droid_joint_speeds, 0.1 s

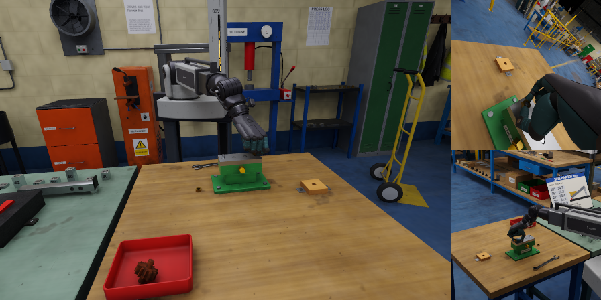R joints -34 87 66 10 -52 -16, 566 391 94, -2 -1 -100, 70 72 -2, 0, tips 18 34 104, 18 61 104, 7 32 73, -8 28 66, -17 30 57. Torso joints 709. Base. Camera 1295 414 394, -92 -15 -36, -15 99 -2

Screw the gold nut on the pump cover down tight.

[-0.41, 0.01, 0.034, -1.73, -0.49, 3.01, 1.00, 0.000, 0.000, 0.000, 0.000, 0.000, 0.000, 0.001, 0.003, -0.015, 0.001, -0.004, -0.010, 0.000, 0.000, 0.000, 0.000, 0.000, 0.000, 0.00]
